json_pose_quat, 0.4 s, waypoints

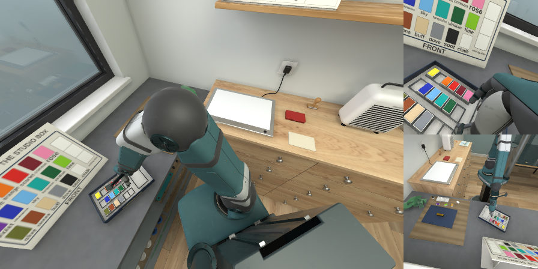R 325 410 61, -25 19 -95, 87 47 -14, 28, tips 15 20 124, 14 82 126, 6 43 74. Base. Camera 7 145 710, 54 -22 -81, -37 -93 0
{"arm": {"position": [0.325, 0.410, 0.061], "rotation": [0.161, -0.516, -0.841, -0.015], "gripper": 0.028, "thumb": [0.015, 0.020, 0.124], "index": [0.014, 0.082, 0.126], "middle": [0.006, 0.043, 0.074]}, "base": [0.000, 0.000, 0.000]}

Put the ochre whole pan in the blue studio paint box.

{"arm": {"position": [0.425, 0.303, 0.065], "rotation": [0.027, -0.453, -0.891, 0.036], "gripper": 0.025, "thumb": [0.015, 0.019, 0.124], "index": [0.015, 0.076, 0.125]}}
